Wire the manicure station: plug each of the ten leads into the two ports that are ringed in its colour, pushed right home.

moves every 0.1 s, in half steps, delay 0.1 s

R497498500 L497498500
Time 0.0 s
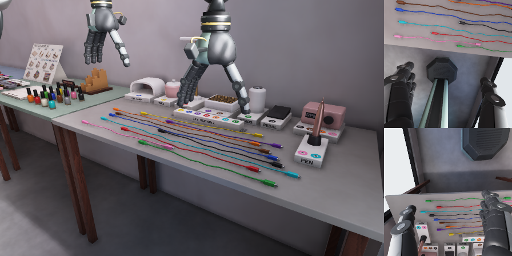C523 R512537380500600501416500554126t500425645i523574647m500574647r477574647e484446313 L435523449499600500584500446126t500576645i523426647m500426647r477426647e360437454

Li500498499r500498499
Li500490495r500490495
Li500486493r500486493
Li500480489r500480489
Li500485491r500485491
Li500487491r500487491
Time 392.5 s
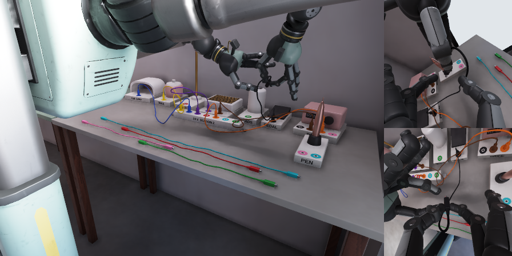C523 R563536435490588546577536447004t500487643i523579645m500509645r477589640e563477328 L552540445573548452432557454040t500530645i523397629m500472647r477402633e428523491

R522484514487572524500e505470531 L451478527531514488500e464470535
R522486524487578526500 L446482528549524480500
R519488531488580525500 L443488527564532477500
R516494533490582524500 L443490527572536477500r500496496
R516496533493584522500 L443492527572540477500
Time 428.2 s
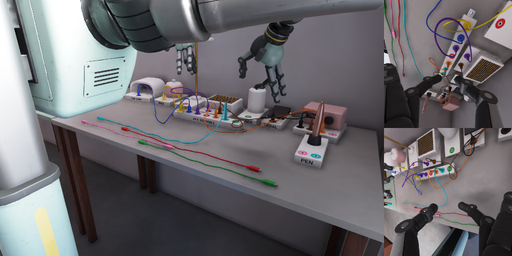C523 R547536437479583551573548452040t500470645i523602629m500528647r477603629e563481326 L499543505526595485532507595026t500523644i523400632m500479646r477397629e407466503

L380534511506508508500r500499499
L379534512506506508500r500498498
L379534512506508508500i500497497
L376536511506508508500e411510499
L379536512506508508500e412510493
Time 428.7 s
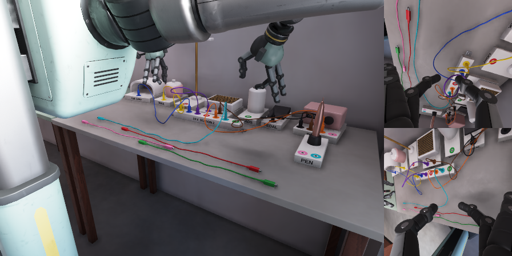C523 R547536437479583551573548452040t500470645i523602629m500528647r477603629e563481326 L466553508518598489538504592028t500523645i523400632m500478647r477399631e380470507

L380534511506508508500e416500485
L380534511504506509500e419500481
L382532512506506508500e419510479
L379536512506508508500e417522475
L380534511506508508500e422528472
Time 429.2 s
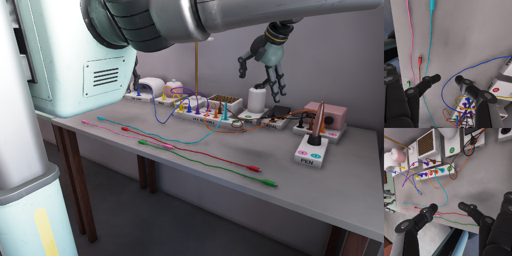C523 R547536437479583551573548452040t500470645i523602629m500528647r477603629e563481326 L430564511510599493545502589028t500523645i523400632m500478647r477399631e351474501

L380536511504506509500e424532468
L385544510504506509500e430534466
L392552510504508509500
L419558506505508507500
L448560502505506507500
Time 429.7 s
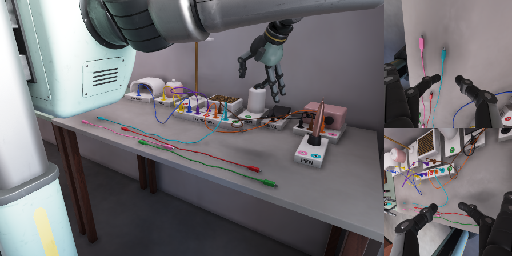C523 R547536437479583551573548452040t500470645i523602629m500528647r477603629e563481326 L401574514503600496551502586028t500523645i523400632m500478647r477399631e334482493

L474552501
L494540502502502503500
L499528498
L500514497
hold
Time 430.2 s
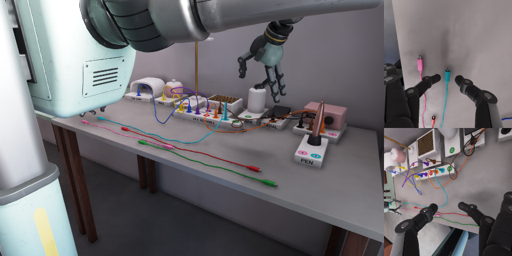C523 R547536438479584551573548452040t500470645i523602629m500528647r477603629e563481326 L394587514499600498554502584028t500523645i523400632m500478647r477399631e333486492

L499500498
hold
hold
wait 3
L502498499
L504498499
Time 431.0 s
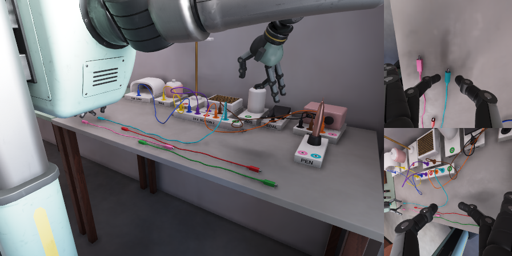C523 R547536437479583551573548452040t500470645i523602629m500528647r477603629e563481326 L394588514499600498553502584028t500523645i523400632m500478647r477399631e333486492

L502498499
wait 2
Lt500501500
Lt500508503m500493502
Lt500525505m500476504
Lt500538503m500459502
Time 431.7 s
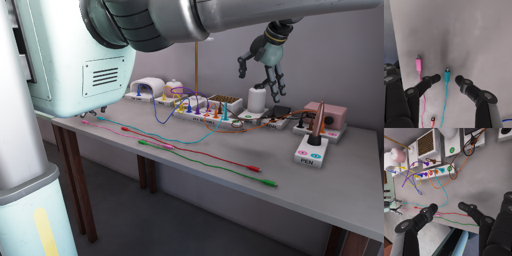C523 R547536437479583551573548452040t500470645i523602629m500528647r477603629e563481326 L395588514499600498554502584035t500527646i523400632m500474648r477399631e333486493

Lt500542499m500457498
Lt500530496m500470495
Lt500521495m500485496
hold
Lt500506498
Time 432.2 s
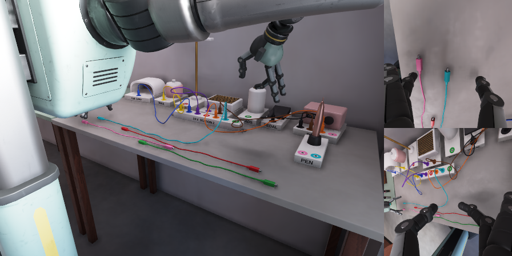C523 R547536437479583551573548452040t500470645i523602629m500528647r477603629e563481326 L395588514499600498554502584124t500570647i523400632m500428647r477399631e333486493

Lt500501499i500497498m500501500r500498498
Lt500496499m500505499
Lt500493500m500508500
Lt500491499m500510499
Lt500490500m500510500
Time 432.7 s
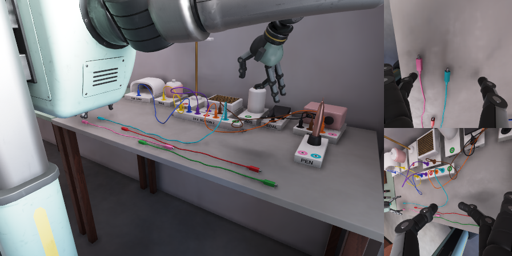C523 R547536437479583551573548452040t500470645i523602629m500528647r477603629e563481326 L395588514499600498554502584121t500570645i523398630m500432647r477400631e333486493

Lt500491500m500510500
Lt500493500m500510500
Lt500494500m500511500
Lt500494499m500512500
Lt500493499m500512495
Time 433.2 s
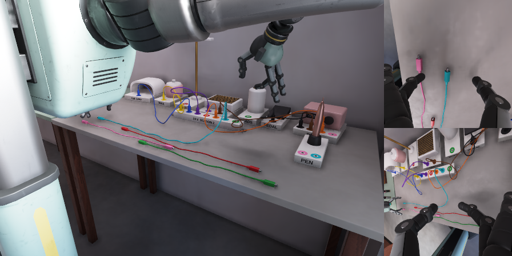C523 R547536437479583551573548452040t500470645i523602629m500528647r477603629e563481326 L395588514499600498554502584091t500558646i523398629m500449647r477400631e333486493

Lt500492500m500512491
Lt500492500m500511487
Lt500491498m500510488
Lt500491494m500510492
Lt500491491m500510496
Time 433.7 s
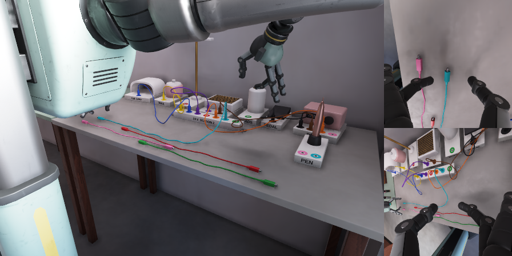C523 R547536437479583551573548452040t500470645i523602629m500528647r477603629e563481326 L395588514499600498554502584061t500547644i523398629m500469633r477400631e333486493

Lt500491488m500510499
Lt500490488m500505500
Lt500490492m500505500
Lt500492496
Lt500493499
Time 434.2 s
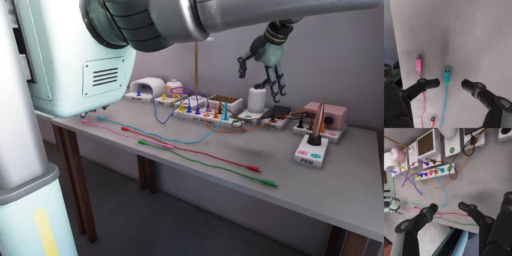C523 R547536437479583551573548452040t500470645i523602629m500528647r477603629e563481326 L395588514499600498554502584037t500532630i523398629m500478631r477400631e333486493

Lt500494500
Lt500493500
Lt500495500
Lt500496500
Lt500500499i500501501m500503499r500498498
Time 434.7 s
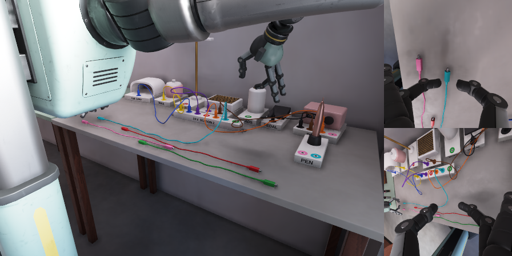C523 R547536437479583551573548452040t500470645i523602629m500528647r477603629e563481326 L395588514499600498554502584025t500523629i523398629m500481630r477400631e333486493

Lt500496498i500505504m500510496r500501500
Lt500499500i500499500m500500501r500498498
Lt500499501m500497501r500496496
Lm500495502r500493494
Lr500496496
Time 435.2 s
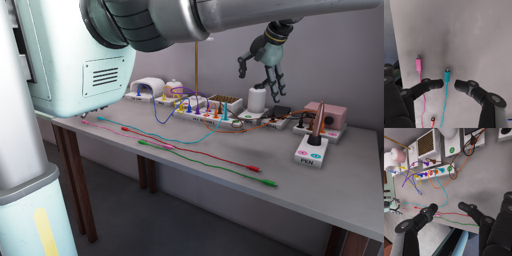C523 R547536437479583551573548452040t500470645i523602629m500528647r477603629e563481326 L395588514499600498554502584021t500521629i523398630m500482630r477401633e333486493

Lr500496496
Lr500499499
hold
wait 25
L499500498
L500514497
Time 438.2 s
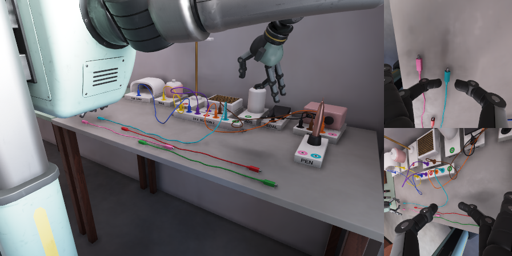C523 R547536437479583551573548452040t500470645i523602629m500528647r477603629e563481326 L395588514499600498554502584022t500521629i523397629m500481630r477397629e333486493

L503528493
L503536493
L503534493e507520507
L501528494
L498520497500498500500
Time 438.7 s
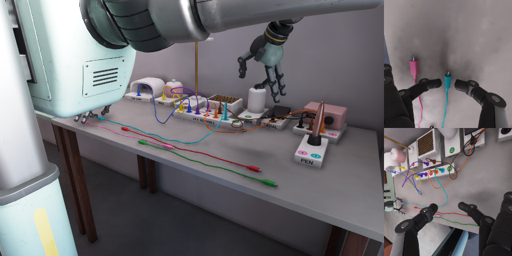C523 R547536437479584551573548452040t500470645i523602629m500528647r477603629e563481326 L395595513499600498554502584022t500521629i523397629m500481630r477397629e335489494

L499512498
L499508498
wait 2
Lt500499501m500501501
Lt500496501m500504501
hold
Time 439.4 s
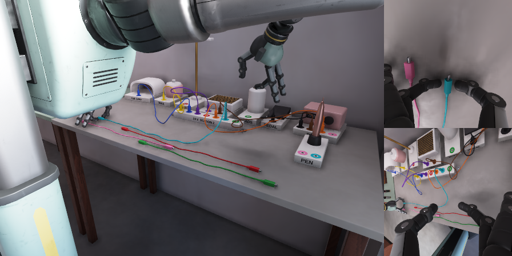C523 R547536437479583551573548452040t500470645i523602629m500528647r477603629e563481326 L395598513499600498553502585022t500520628i523397629m500481630r477397629e336490495

R499498498 Lt500496500m500505500
L499504498t500497500m500505500
Lt500497500m500505500
Lm500504501
Lt500501500m500501499
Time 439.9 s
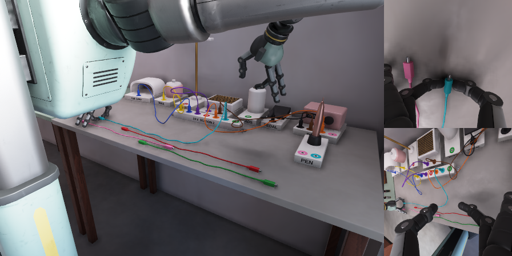C523 R547536437479583551573548452040t500470645i523602629m500528647r477603629e563481326 L396598513499600498553502585011t500516628i523397629m500487630r477397629e336490495

Lt500500499i500504504m500504498r500504503
Lt500499499i500506505r500506505
Lt500498500i500506505m500504499r500506505
Li500506505r500506505
Li500506505m500504499r500506505
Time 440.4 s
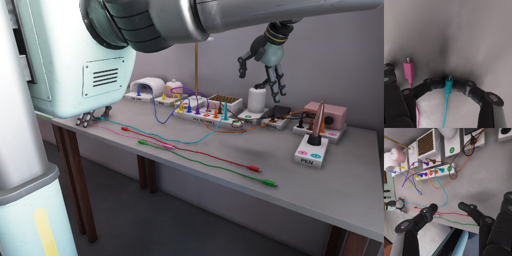C523 R547536437479583551573548452040t500470645i523602629m500528647r477603629e563481326 L395599513499600498553502585010t500516627i523401632m500489629r477401632e336490495

hold
Lt500497499i500506505r500506505
R499502496501504504500 L499502498
R508514480502522523500 L499498498
R514528464504540544500 L499492498
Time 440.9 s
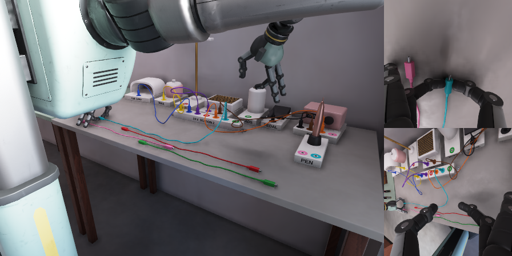C523 R547536437479583551572549451040t500470645i523602629m500528647r477603629e563482325 L395598513498600497553503585009t500516628i523403634m500489630r477403634e336490495

R497534475505542545500 L499486498t500497500i500505504m500505498r500505504
R478532496502532535500 L499482498
R472520510499516520500 L500484500
R479510512500506507500 L503484500
L516466491498504494500
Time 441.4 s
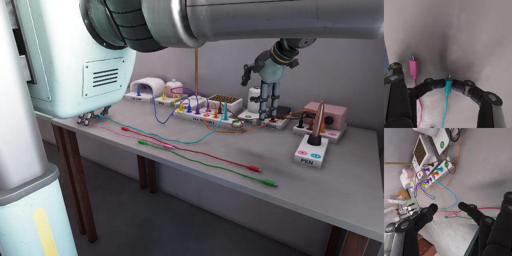C523 R545544434469574560536568436040t500470645i523602629m500528647r477603629e559490315 L396595513499600498553502585009t500515629i523408638m500489631r477408638e335489494

L535446480496508491500
L564444465492512486500
L589452452490514482500
L601464449488514479500e540486523
L604472449488516479500e546484527
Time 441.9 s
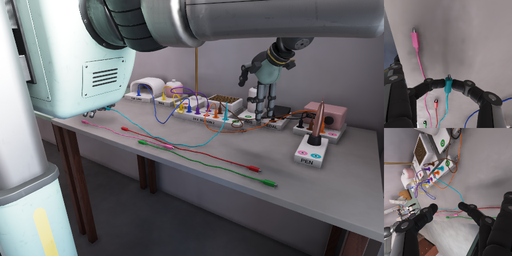C523 R544544435470573561536568436040t500470645i523602629m500528647r477603629e559490315 L409584506509599493559501580009t500515629i523408638m500489631r477408638e337487495

L605474448489516478500e546486527
L604474447491514477500
L601476446491514477500
L603476448491516477500
L601476449491514477500
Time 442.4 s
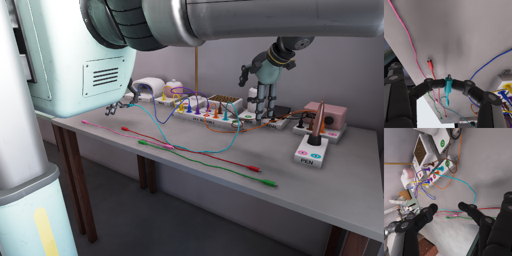C523 R545545435470573561536568436040t500470645i523602629m500528647r477603629e559490315 L441576491528594480571494571009t500515629i523408638m500489631r477408638e352485503

L604474447493514476500e558500520
L603474448494514475500
L603476448494514475500
L604476447493512473500
R497498500 L604474449494512475500e565514513
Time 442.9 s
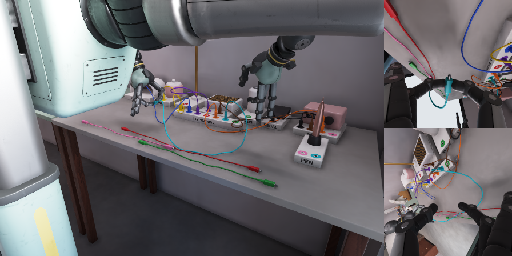C523 R545545435470573561536568436040t500470645i523602629m500528647r477603629e559490315 L467570478542586471577483562009t500515629i523408638m500489631r477409638e365486507

L603474448494512475500e568512511
L604476447496512473500
L601476449496510473500
L601476449496510473500
L601476449496510473500
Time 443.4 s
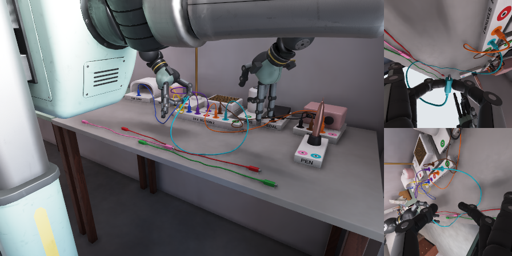C523 R545545435470573561536568436040t500470645i523602629m500528647r477603629e559490315 L496564464557572461577468555009t500515629i523408638m500489631r477409638e385491510

L601476449498510472500e579526491
L601478449498508472500e578526487
L598482448498508472500
L586488452498506477500
L568492462499504481500
